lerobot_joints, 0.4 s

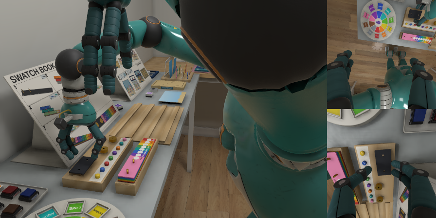R joints 142 31 -101 75 119 -77 73, 535 53 76, 0 0 -100, 99 -11 0, 44, tips 0 -31 145, 12 30 147, -12 30 146. L joints 170 85 -92 103 -47 115 -30, 376 250 346, 0 0 -100, 0 -100 0, 126, tips 0 75 145, 12 -74 147, -12 -74 147. Torso joints 338. Base. Camera 266 624 431, 9 -93 -36, -99 -10 0
{"right_j1.pos": 142.2, "right_j2.pos": 31.2, "right_j3.pos": -101.2, "right_j4.pos": 74.9, "right_j5.pos": 118.8, "right_j6.pos": -77.4, "right_j7.pos": 72.9, "right_grip.pos": 35, "right_thumb_x.pos": 0.0, "right_thumb_y.pos": -30.8, "right_thumb_z.pos": 145.0, "right_index_x.pos": 11.5, "right_index_y.pos": 30.1, "right_index_z.pos": 146.9, "right_middle_x.pos": -11.5, "right_middle_y.pos": 30.0, "right_middle_z.pos": 146.4, "left_j1.pos": 169.9, "left_j2.pos": 85.4, "left_j3.pos": -91.7, "left_j4.pos": 102.8, "left_j5.pos": -47.1, "left_j6.pos": 115.5, "left_j7.pos": -30.2, "left_grip.pos": 100, "left_thumb_x.pos": 0.0, "left_thumb_y.pos": 75.1, "left_thumb_z.pos": 145.4, "left_index_x.pos": 11.5, "left_index_y.pos": -74.1, "left_index_z.pos": 146.5, "left_middle_x.pos": -11.5, "left_middle_y.pos": -74.1, "left_middle_z.pos": 146.5, "t1.pos": 337.9, "forward.pos": 0.0, "left.pos": 0.0, "turn_left.pos": 0.0}

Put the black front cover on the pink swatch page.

{"right_j1.pos": 141.6, "right_j2.pos": 31.1, "right_j3.pos": -101.3, "right_j4.pos": 74.5, "right_j5.pos": 117.9, "right_j6.pos": -76.8, "right_j7.pos": 72.2, "right_grip.pos": 35, "right_thumb_x.pos": 0.0, "right_thumb_y.pos": -31.6, "right_thumb_z.pos": 145.3, "right_index_x.pos": 11.5, "right_index_y.pos": 29.9, "right_index_z.pos": 146.7, "right_middle_x.pos": -11.5, "right_middle_y.pos": 30.7, "right_middle_z.pos": 146.4, "left_j1.pos": 169.8, "left_j2.pos": 85.5, "left_j3.pos": -91.7, "left_j4.pos": 103.0, "left_j5.pos": -47.1, "left_j6.pos": 115.3, "left_j7.pos": -30.2, "left_grip.pos": 100, "left_thumb_x.pos": 0.0, "left_thumb_y.pos": 75.1, "left_thumb_z.pos": 145.4, "left_index_x.pos": 11.5, "left_index_y.pos": -74.1, "left_index_z.pos": 146.5, "left_middle_x.pos": -11.5, "left_middle_y.pos": -74.1, "left_middle_z.pos": 146.5, "t1.pos": 338.6, "forward.pos": -0.1, "left.pos": -0.2, "turn_left.pos": 0.0}
